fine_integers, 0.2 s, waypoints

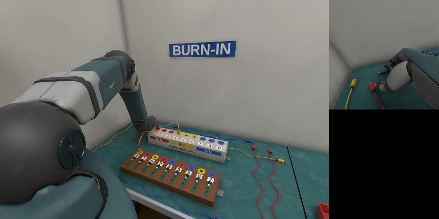R 600 506 38, 11 82 -56, 99 -13 0, 16, tips 15 25 124, 16 69 125, 6 44 74. Base. Camera 62 -236 508, 64 66 -39, 70 -71 -6
59969,50606,3783,-17540,-15375,-9300,1598,1532,2535,12396,1557,6893,12500,628,4374,7373,0,0,0

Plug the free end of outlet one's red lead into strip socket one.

59132,52526,2751,-17571,-15369,-9313,1838,1537,2423,12397,1557,6993,12500,611,4401,7260,2,0,7
